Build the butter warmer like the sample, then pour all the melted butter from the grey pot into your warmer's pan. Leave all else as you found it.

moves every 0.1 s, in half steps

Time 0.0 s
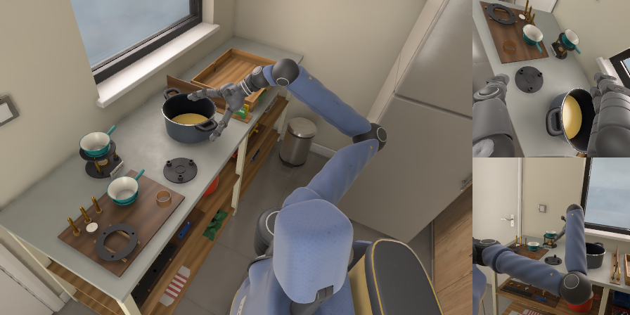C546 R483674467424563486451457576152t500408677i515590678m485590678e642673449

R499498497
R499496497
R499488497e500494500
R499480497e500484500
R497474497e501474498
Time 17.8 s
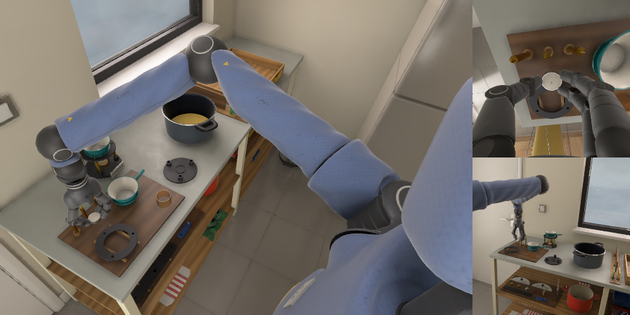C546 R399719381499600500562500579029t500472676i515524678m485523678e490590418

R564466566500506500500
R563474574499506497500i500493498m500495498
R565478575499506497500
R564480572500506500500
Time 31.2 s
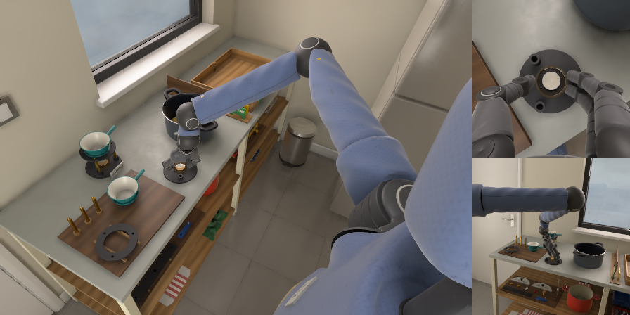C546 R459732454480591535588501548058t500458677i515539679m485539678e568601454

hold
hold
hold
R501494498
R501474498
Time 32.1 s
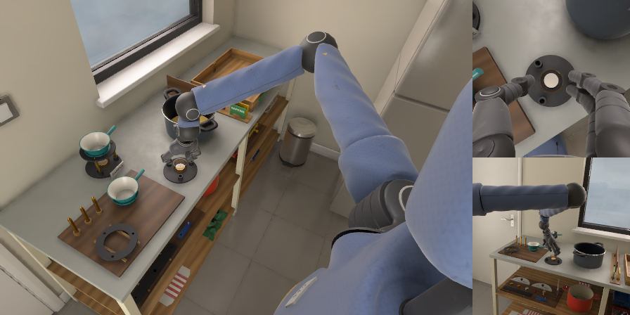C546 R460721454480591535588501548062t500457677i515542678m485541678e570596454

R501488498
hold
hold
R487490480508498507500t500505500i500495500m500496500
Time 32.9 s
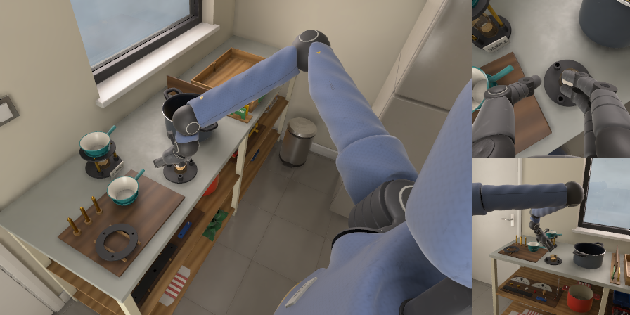C546 R451717443465580548585506552035t500471677i515528679m485528678e564595453

R456478437525492523500t500503500i500496500m500497500
R455480435525492523500t500504499i500497499m500498499
R453480434525492525500t500507498i500494499m500495499
R450482431525492525500t500501500i500499500m500499500e417524487
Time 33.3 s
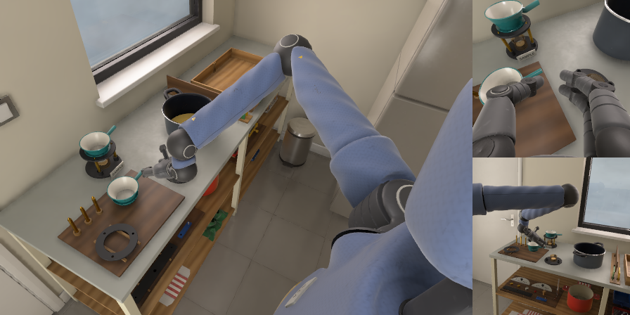C546 R441712431450565558581510558028t500475676i515525678m485526677e551598451

R452486432525494523500t500498501m500500501e401530478
R463490451518496514500
R481494471510498508500
R494498483i500501500
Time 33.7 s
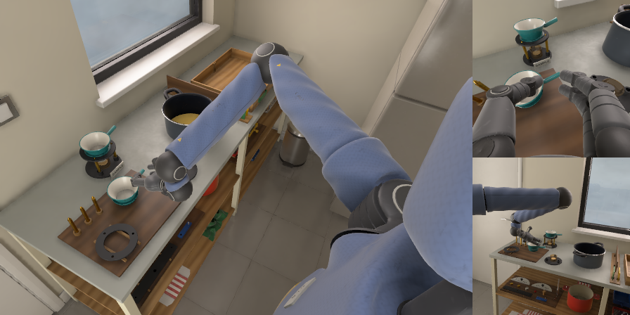C546 R433711421441551563577512563029t500473677i515525678m485526678e535604447

R496498483505500504500
R492496482505498504500
R488496480506498502500
R490496481506500502500
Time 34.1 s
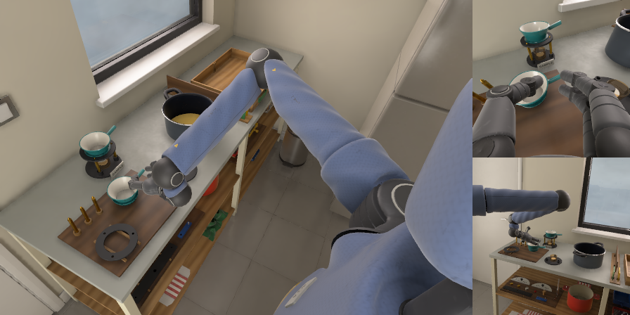C546 R431710418439548563576512564030t500473677i515526678m485526678e531608446

R490496481505500504500
R492496482505500504500
R488496476505498504500e498540499
R487498473e527576508
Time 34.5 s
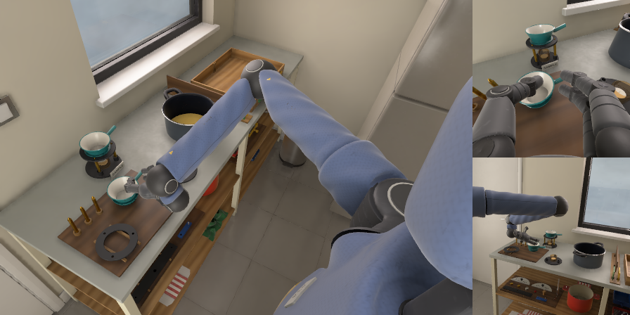C546 R428710415437544564575512565030t500473677i515526678m485526678e529617444

R493496480505498504500e551602507
R495496481506498507500e551606501
R489494472508498507500e532594491
R482494463510498508500e505558487
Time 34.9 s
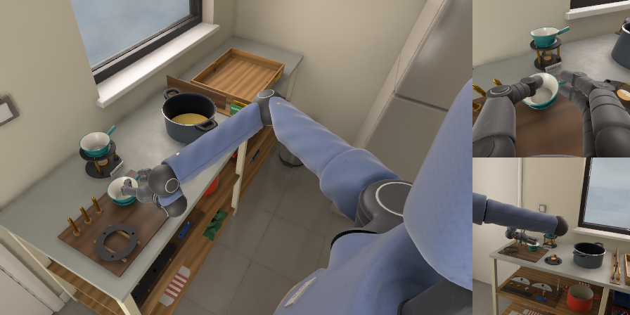C546 R425710412435540565574512566030t500473677i515526678m485526678e540643445

R479496455510498508500e482518491
R477496454510496508500e462490492
R472498450511494511500e441470487
R456502437515492512500e411458480
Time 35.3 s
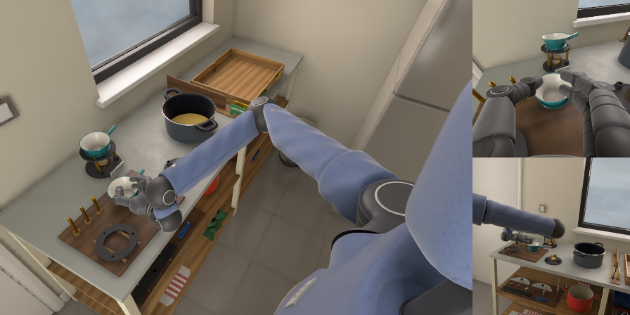C546 R419711403431530566571512569030t500473677i515526678m485526678e536648442

R442506423517492511500e394460469
R439514420517492511500e386468457
R442520419518490509500e388484447
R441520421517490507500e396502442
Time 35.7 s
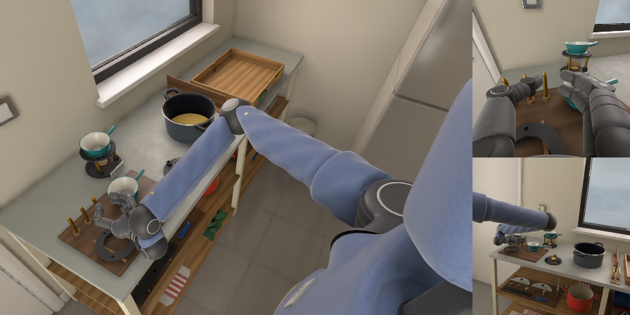C546 R406714386425515564565508575030t500473677i515526678m485526678e513645432

R441526421516492504500e405512437
R442528423516492504500e409512432
R444524429516492504500
R456518442512494503500
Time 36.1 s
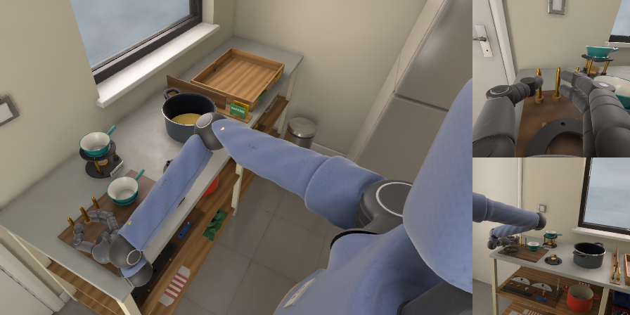C546 R394720370421505561561501579030t500473677i515526678m485526678e495649417

R471514459507494503500
R487504478
hold
hold
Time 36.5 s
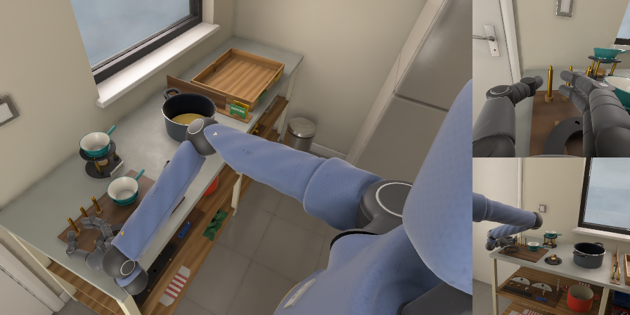C546 R391721366420503559559500580030t500473677i515526678m485526678e489650412

hold
R477504510501500498500
R456510525
R457508526
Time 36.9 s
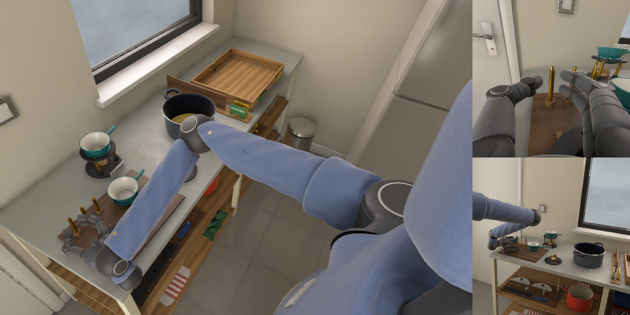C546 R385723370419503559559500581030t500473677i515526678m485526678e484645409

R472506517
R488502508
R499498502
hold
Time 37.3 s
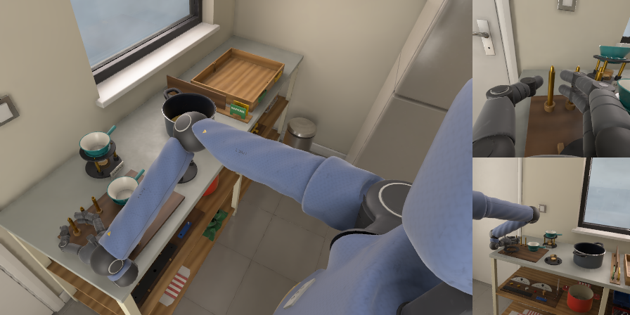C546 R382724372420503559559500580030t500473677i515526678m485526678e481641406

hold
hold
hold
R500498496
